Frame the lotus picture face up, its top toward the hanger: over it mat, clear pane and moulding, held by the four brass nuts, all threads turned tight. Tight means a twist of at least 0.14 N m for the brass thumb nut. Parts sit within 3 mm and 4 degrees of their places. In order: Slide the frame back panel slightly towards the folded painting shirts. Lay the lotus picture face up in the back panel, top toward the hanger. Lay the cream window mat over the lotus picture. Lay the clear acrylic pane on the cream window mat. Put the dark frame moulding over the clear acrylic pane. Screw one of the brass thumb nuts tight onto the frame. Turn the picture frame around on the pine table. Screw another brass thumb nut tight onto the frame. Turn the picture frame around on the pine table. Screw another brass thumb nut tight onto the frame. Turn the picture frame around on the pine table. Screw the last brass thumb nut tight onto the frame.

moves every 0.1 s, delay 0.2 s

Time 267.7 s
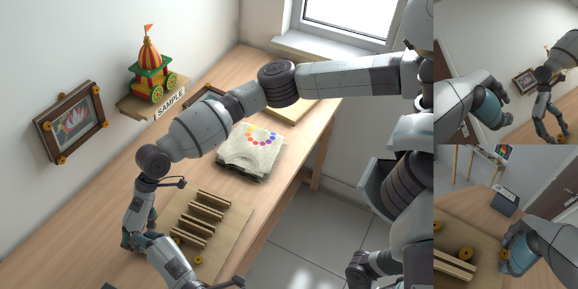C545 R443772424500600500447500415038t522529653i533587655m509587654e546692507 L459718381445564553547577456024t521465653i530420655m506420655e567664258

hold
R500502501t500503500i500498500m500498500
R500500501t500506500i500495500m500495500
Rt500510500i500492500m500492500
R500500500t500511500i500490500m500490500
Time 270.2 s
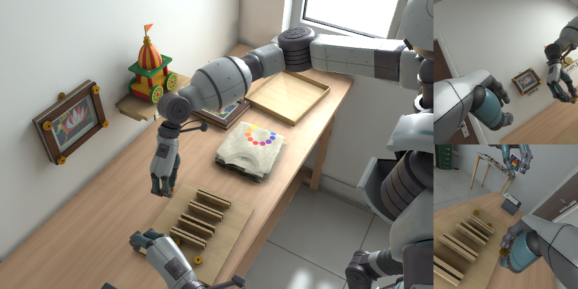C545 R462753461499600500461500408015t521540653i534578655m509574654e563683540 L459718381445564553547577456024t521465653i530420655m506420655e567664258

R526500549500494499500e529501525
R526499549500494499500e529500524
R525499548500494499500e528499522
R525500548500494499500e528499520
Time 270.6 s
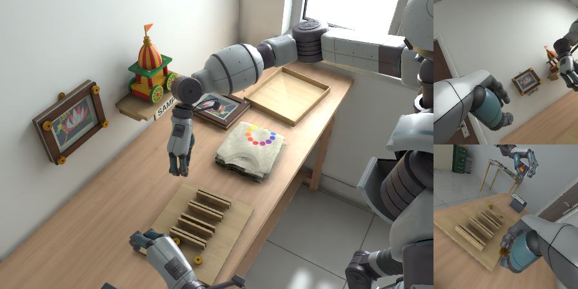C545 R472752481499600500470500405015t521540653i534578655m509574654e575683552 L459718381445564553547577456024t521465653i530420655m506420655e567664258

R525499549500494499500e527497519
R526500549500494499500e527497517
R526501548500494499500e526498516
R525499549500494499500e525497514
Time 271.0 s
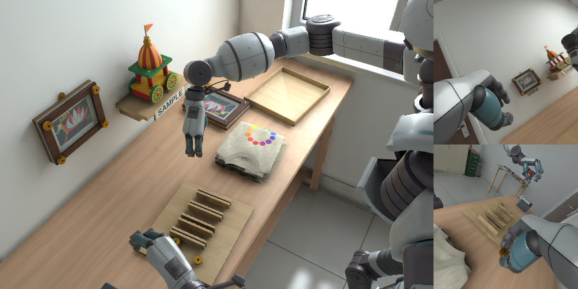C545 R483751502499600500479500402015t521540653i534578655m509574654e588682562 L459718381445564553547577456024t521465653i530420655m506420655e567664258

R526501549500494499500e524497513
R525500549500494499500e523496512
R525501548500494499500e521496510
R525501548500494499500e520496509
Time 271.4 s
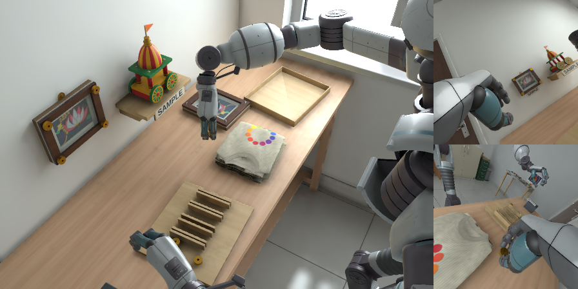C545 R493751522499600500487500401015t521540653i534578655m509574654e599681568 L459718381445564553547577456024t521465653i530420655m506420655e567664258

R525500548501494500500e519495509
R526503548501494499500i498491497m500498499e518496508
R525501548500494499500e515496507
R524500548500494499500e514496505
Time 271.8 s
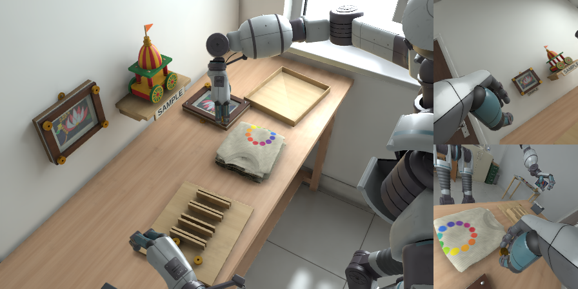C545 R504752543499600500496500400015t521540653i534578655m509574654e608680573 L459718381445564553547576456024t521465653i530420655m506420655e567663258

R525502548501494499500e513496505
R525501548501494500500e511494505
R525503548501494500500e509496504
R524504546501494499500e506497502
